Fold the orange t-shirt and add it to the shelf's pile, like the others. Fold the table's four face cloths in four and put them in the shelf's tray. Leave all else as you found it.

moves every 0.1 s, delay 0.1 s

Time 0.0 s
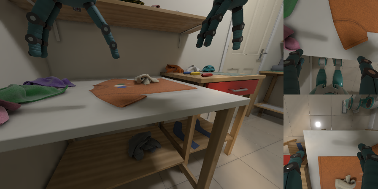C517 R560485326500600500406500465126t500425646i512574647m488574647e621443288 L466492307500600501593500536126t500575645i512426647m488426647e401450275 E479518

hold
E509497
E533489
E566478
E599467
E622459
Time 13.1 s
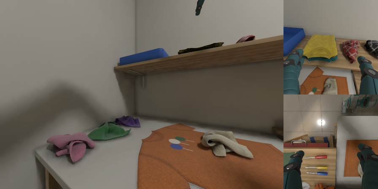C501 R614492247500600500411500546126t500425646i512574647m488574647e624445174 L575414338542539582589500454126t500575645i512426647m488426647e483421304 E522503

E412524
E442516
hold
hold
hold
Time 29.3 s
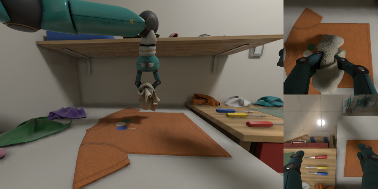C508 R590488297500600500400500501126t500425646i512574647m488574647e631441237 L504506356503592539600501490008t500513643i512490645m488487646e432458306 E500509

L479479486501497500500
L477480486
L475481486500497500500
L474484487500497500500
L474487488501497500500
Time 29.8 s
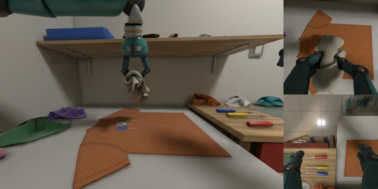C508 R590488297500600500400500501126t500425646i512574647m488574647e632441237 L491495348502591541600500495007t500513643i512490645m488487646e419453303 E500509

L475489489501497500500e475491490
L475492491500497500500
L475494492500497500500
L475497494499498500500
L475498495498498501500
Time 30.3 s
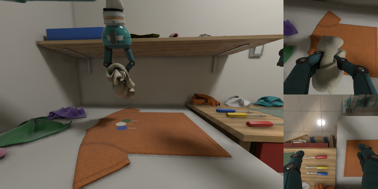C508 R590488297500600500400500501126t500425646i512574647m488574647e632441237 L477491343500591542600500499007t500513643i512490645m488487646e406450297 E500509

L475498495498498501500
L474498495499498501500
L473498494498498501500
L472498495498498501500
L472498496499498501500
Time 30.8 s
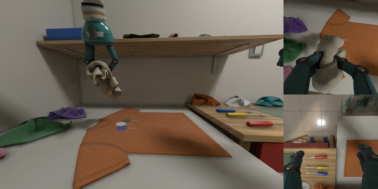C508 R590488297500600500400500501126t500425646i512574647m488574647e632441237 L462490340497592539600502503007t500513643i512490645m488487646e395450291 E500509

L471498496498498501500
L471498495
L470499496499498501500
L470499497499498501500
L469499497498498501500e482497481
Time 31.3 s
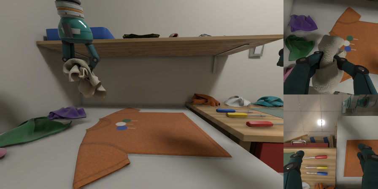C508 R590488297500600500400500501126t500425646i512574647m488574647e632441237 L446489338494593537600504505007t500513643i512490645m488487646e385450282 E500509

L468499497e482496479
L468499498498498500500
L468500498498498501500
L469499499499498501500
L472499500
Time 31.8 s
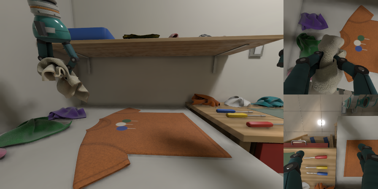C509 R590491298500600500400500500126t500425646i512574647m488574647e633444238 L428492335491594534599506510007t500513643i512490645m488487646e377452268 E500509

L477500500499499500500
L483500500499499501500
L491500500
hold
hold
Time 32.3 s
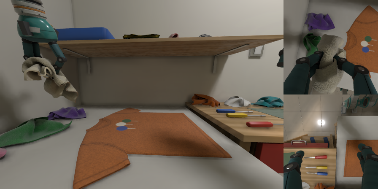C509 R590491298500600500400500500126t500425646i512574647m488574647e633444238 L420491335490594533599506510007t500513643i512490645m488487646e374452264 E500509

hold
hold
hold
hold
hold
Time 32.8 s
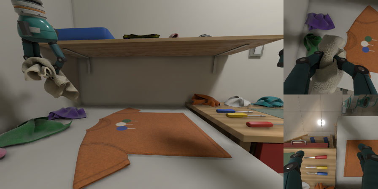C509 R590491298500600500400500500126t500425646i512574647m488574647e633444238 L420492335490594533599507511007t500513643i512490645m488487646e374452264 E500509

hold
hold
hold
hold
hold
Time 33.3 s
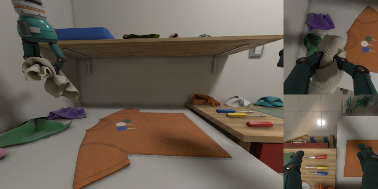C509 R590491298500600500400500500126t500425646i512574647m488574647e633444238 L420491335490594533599507511007t500513643i512490645m488487646e374452264 E500509

hold
hold
hold
hold
hold
hold
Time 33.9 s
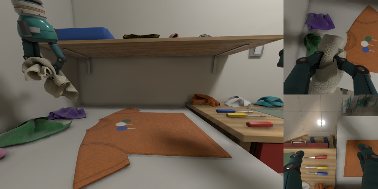C509 R590491298500600500400500500126t500425646i512574647m488574647e633444238 L420492335490594533599507511007t500513643i512490645m488487646e374452264 E500509

hold
hold
L496503499500499500500
L491507498
L486511498500498501500
L483514497500497501500
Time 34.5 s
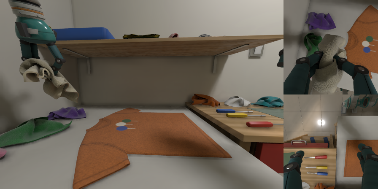C509 R590491298500600500400500500126t500425646i512574647m488574647e633444238 L417494334490594533599507511007t500513643i512490645m488487646e372452262 E500509

L482517497500497501500
L482519497500498502500
L483520496500497502500
L484520496501497501500
L486520496501497501500
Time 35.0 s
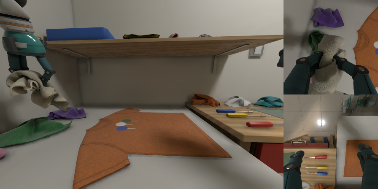C509 R590491298500600500400500500126t500425646i512574647m488574647e633444238 L408504333485594532598510516007t500512643i512490645m488487646e369454255 E500509

L488521496500497502500
L491521496500497502500
L494522497500498502500
L495522497
L496523496
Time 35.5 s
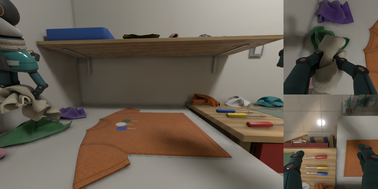C509 R590491298500600500400500500126t500425646i512574647m488574647e633444238 L402515331481593532597513520007t500512643i512490645m488487646e367456253 E500509

L497524496499499501500
L497525496
L498525496e500503501
L498524496e500503501
L498523496500499501500e500504502
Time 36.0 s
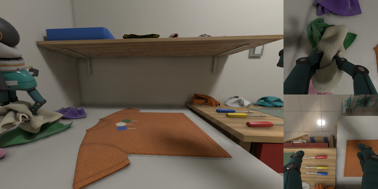C509 R590491298500600500400500500126t500425646i512574647m488574647e633444238 L401529328480593531597514521007t500512643i512490645m488487646e367458253 E500509

L499523496e501507505
L500518498
L499513498
L499508498499500500500
hold
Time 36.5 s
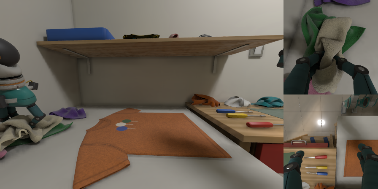C509 R590491298500600500400500500126t500425646i512574647m488574647e633444238 L400539327479593531597515521007t500512643i512490645m488486646e367461254 E500509

hold
hold
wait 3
Lt500481490i500515493m500518492
Lt500504500i500493500m500496499
Lt500527503i500471502m500475501
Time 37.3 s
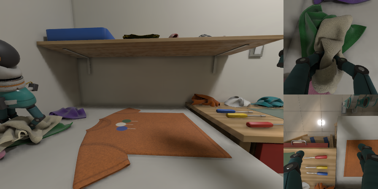C509 R590491298500600500400500500126t500425646i512574647m488574647e633444238 L400539327479593530597515521009t500513643i512488645m488485646e367461255 E500509

Lt500533502i500468501m500470500
Lt500533501i500468500m500470499
Lt500516500i500485499m500485499
Lt500504500i500495500m500495500
Lm500501500
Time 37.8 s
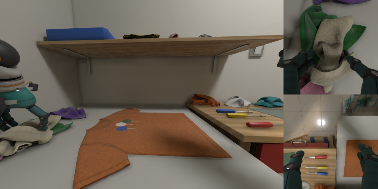C509 R590491298500600500400500500126t500425646i512574647m488574647e633444238 L400539327479593530597515521076t500547645i512455647m488454646e367461255 E500509

Lm500502500
hold
Lt500499500
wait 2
L500496499
L501490498500499500500
L501483497499497499500
L501478495498496498500
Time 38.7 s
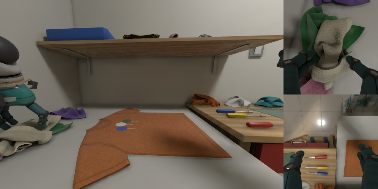C509 R590491298500600500400500500126t500425646i512574647m488574647e633444238 L401535326479593529596514523073t500546645i512455647m488455646e367460254 E500509

L502475494498496497500
L504473495498496497500
L505474495498496497500
L505476496498496497500
L506479497498496497500
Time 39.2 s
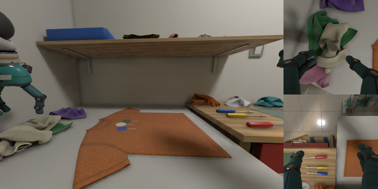C509 R590491298500600500400500500126t500425646i512574647m488574647e633444238 L403521323482595525595510530073t500546645i512455647m488455646e367455251 E500509

L506481498498495497500
L507484499498494497500
L507486500498493497500
L508488500498491497500
L510488501498490496500
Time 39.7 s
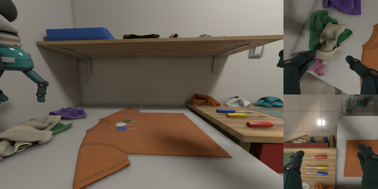C509 R590491298500600500400500500126t500425646i512574647m488574647e633444238 L407512322485597519591506541073t500546645i512455647m488455646e368454253 E500509

L512489501498489496500
L513490501498488496500
L514490502498488497500
L515491502498489497500e507498513
L517492502498489496500e507497512
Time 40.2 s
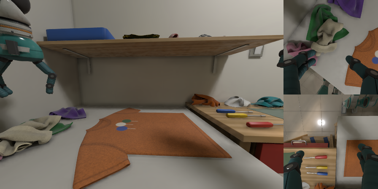C509 R590491298500600500400500500126t500425646i512574647m488574647e633444238 L414507323489599513580501560073t500546645i512455647m488455646e371454260 E500509

L518493503498488496500
L518495504498489496500
L517497504498490497500
L515498503498491497500
L512499503499493498500
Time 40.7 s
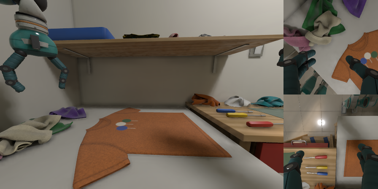C508 R590488297500600500400500501126t500425646i512574647m488574647e631441237 L424501327494600508568499574073t500546645i512455647m488455646e374452270 E500509

L507500502
L502500500500499499500
hold
hold
hold
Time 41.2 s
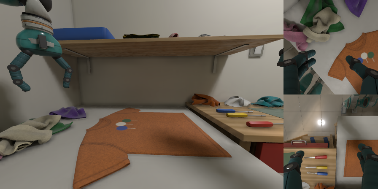C508 R590488297500600500400500501126t500425646i512574647m488574647e631441237 L425501327495600507565498576073t500546645i512455647m488455646e375452271 E500509

hold
R501501500500499501500
R503502501500498501500
R504502502501497501500
R504504503501496502500
R505506504501495503500
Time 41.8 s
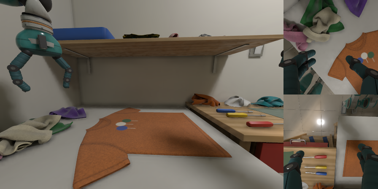C508 R591489298498600501400498497126t500425646i512574647m488574647e633444237 L425501327495600507565498576073t500546645i512455647m488455646e375452271 E500509

R506507505501493503500
R505508507501492503500e505514503
R503510508501490503500e505517505
R501513510501487504500e505520507
R499515511501486504500e504521509
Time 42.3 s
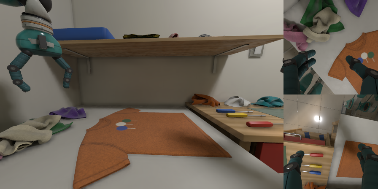C508 R593495302491600502403491479126t500425646i512574647m488574647e635452238 L425501327495600507565498576073t500546645i512455647m488455646e375452271 E500509

R495514512502485504500e502520512
R492515513502484503500e500520516
R488515514502482503500e498518519
R484514515502481503500e496518522
R481514516502480502500e494514524
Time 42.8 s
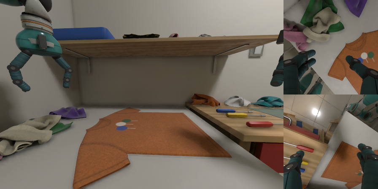C508 R587502310484599501415486449126t500425646i512574647m488574647e635463248 L425501327495600507565498576073t500546645i512455647m488455646e375452271 E500509

R479513516502478501500e491511527
R477510516502477500500e489507528
R475510515502477499500e488506528
R475507514503478498500e486502528
R475505513503479497500e486500526
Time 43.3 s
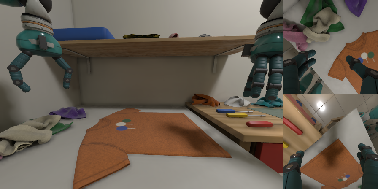C508 R574508318485599497445489417126t500425646i512574647m488574647e629468263 L425502327495600507565498576073t500546645i512455647m488455646e375452271 E500509

R476503512503479496500e486496523
R478502510502480496500e485493522
R480501510502482496500e485494521
R482501508502484496500e486494518
R485499507502486495500e488491514
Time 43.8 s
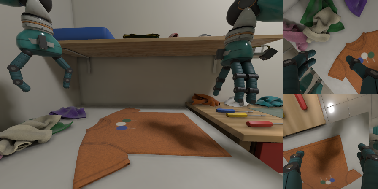C508 R562509324494600497478496403126t500425646i512574647m488574647e621465275 L425501327495600507565498576073t500546645i512455647m488455646e375452271 E500509

R488498506502489496500e490492511
R491500504502491497500e491494509
R494499503501493497500e494495506
R496499502501496498500e496496504
R498501501
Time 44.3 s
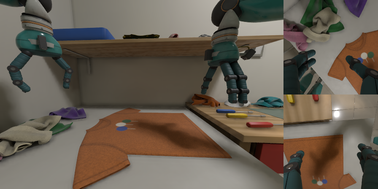C509 R558512326500600500495500400126t500425646i512574647m488574647e617464281 L425504325495600507564498577073t500546645i512455647m488455646e376455268 E500509

hold
hold
hold
Rt500501500i500499500m500499500 L501501500m500501500
R500502500t500509500i500491500m500491500 L504503502500498500500t500495500i500505500m500505500
R499505501t500512500i500488500m500488500 L508506503499495500500
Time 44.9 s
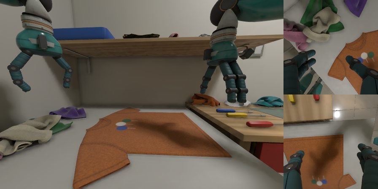C508 R558509326500600500493500400126t500427646i512571647m488571647e616461280 L426501327495600507564498577071t500545645i512456647m488456646e375452272 E500509

R499508502t500511500i500489500m500489500 L512509505499493499500t500495500m500505500
R499509502t500508499i500490499m500490499 L515511506499491499500t500499500i500501500m500501500
R499511503t500507500i500489500m500489500 L516513506499489499500t500492499i500506499m500506500
R499512503500499500500t500506500i500489500m500489500 L517515506499489498500t500498500i500503500m500502500
R499513502t500506500i500488500m500488500 L517516507499489498500t500492499i500506499m500506499
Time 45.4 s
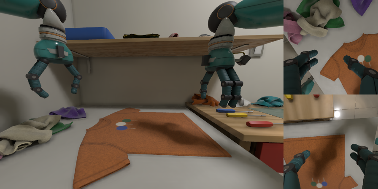C508 R557514327500600500494500400094t500442646i512553647m488553647e616464281 L434508330496600504550498587057t500537645i512463646m488463646e380455279 E500509

R499514502t500507500i500489500m500489500 L515517506498488498500t500502500i500499500m500499500
R499514503t500508500i500489500m500489500 L514518505498488498500i500499500m500499500
R499514503t500508500i500495500m500495500 L513518505499489499500
R499515502t500508500i500495500m500495500 L512517505499489499500
R500515502t500509500i500497500m500497500 L512518505499489498500e508504508
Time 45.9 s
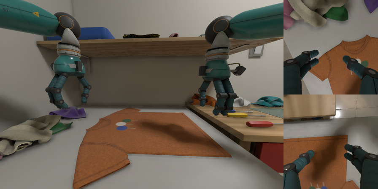C508 R557522329500600500494500400071t500453646i512541647m488541647e615467282 L442518333499600500529500596059t500539645i512463646m488463646e385460285 E500509

R500515502t500499500i500499500m500499500 L510519504499491499500e507506507
R499516502t500506499i500492499m500492499 L509519504500493500500e507508507
R499517503t500503500i500499500m500499500 L508520504500494500500
R499517502 L508521504500495500500
R500517502t500506500i500497500m500497500 L508522503500495500500
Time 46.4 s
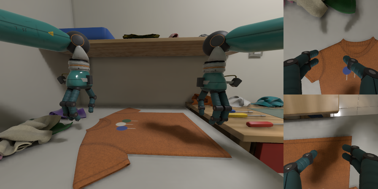C508 R556531330500600500494500400060t500459646i512537647m488537647e615472282 L447529335499600499516501599059t500539645i512463646m488462646e389465289 E500509

R500517502t500502500i500501500m500501500 L507522502501495500500
R499517502 L506521502501495500500
R499516502 L505520502500496500500
R500513501 L503516502500497499500
R500510501 L502511501500498500500
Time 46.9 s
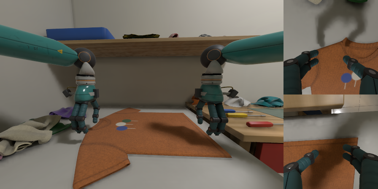C508 R556540331500600500494500400058t500462646i512537647m488537647e614476283 L450540337500600500508500600059t500539645i512463646m488462646e392471291 E500509

R500505500 L500506500
L500502500500499500500
R500500500 L500500500
hold
hold
R499503499 L501503500
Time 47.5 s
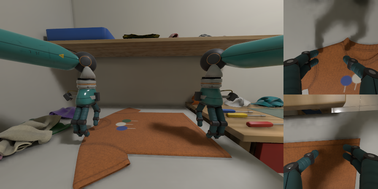C508 R556541331500600500494500400059t500462646i512537647m488537647e614477283 L450541337500600500506500600059t500539645i512463646m488462646e392471292 E500509

R498506498 L502506499
R497508498 L502508499
R497508498 L502508499
R498508498 L502508499
R498507499 L502507499
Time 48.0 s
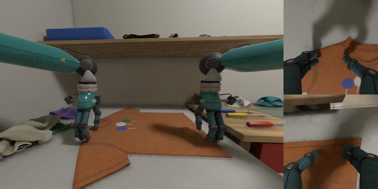C508 R554545330500600500494500400059t500462646i512537647m488537647e613479283 L451545336500600500506501600059t500539645i512463646m488462646e393474292 E500509

R499505499 L501504500
hold
L500500500
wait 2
R500501500 L500501500
R500502500 L500503500
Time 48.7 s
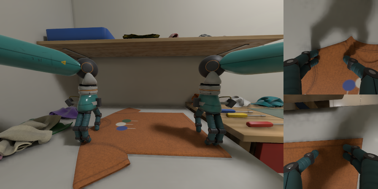C508 R554547329500600500494500400059t500462646i512537647m488537647e613480283 L452547336500600500506500600059t500539645i512463646m488462646e393474292 E500509

R500503500 L500504500
R500504500 L500504500
R500504500 Lt500500501
R500504501 Lm500500501
hold
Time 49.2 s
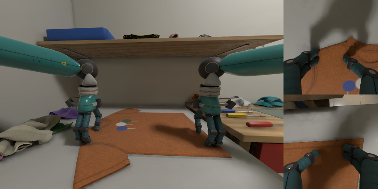C508 R554550330500600500496500400059t500462646i512538646m488538646e613483284 L451550335500600500504500600059t500538645i512463646m488462646e394477290 E500509

R500504500 Lt500501501
Lm500501501
L500504500500500500500
Lt500501500
L500504500
Rt500504500i500496501m500496501 Lt500496500i500504500m500504500
Rt500505500i500495500m500495500 L500503500t500495500i500505500m500505500
R500503500
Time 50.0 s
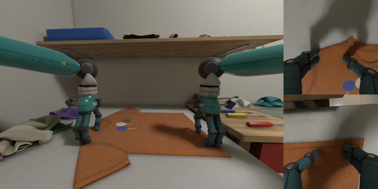C508 R554550330499600499496499400057t500463646i512537647m488537647e613483285 L451549335500600500504500600057t500538646i512464646m488463647e394477290 E500509

Rt500505500i500495500m500495500 Lt500495500i500505500m500505500
Rt500505500i500495500m500495500 Lt500495500i500505500m500505500
Rt500505500 Lt500495500i500505500m500505500
Rt500505500i500495500m500495500 Lt500494500i500505500m500505500
Rt500505500i500495500 Lt500494500i500505500m500505500
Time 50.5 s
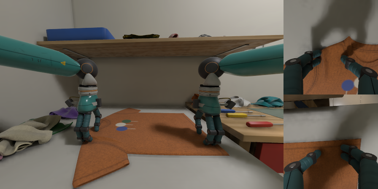C508 R554550330499600500496500400045t500469646i512531646m488531646e613483284 L452549335500600501504499600045t500532646i512471647m488469646e394477289 E500509

Rt500505499m500496500 Lt500494500i500505500m500505500
Rt500506499i500496500m500496500 Lt500494500i500505500m500505500
Rt500505500i500496500m500496500 Lt500494500i500505500m500504500
Rt500504500i500496500m500496500 L499504499t500494500i500505500m500504500
Rt500504500i500496500m500496500 Lt500494500i500505500m500504500
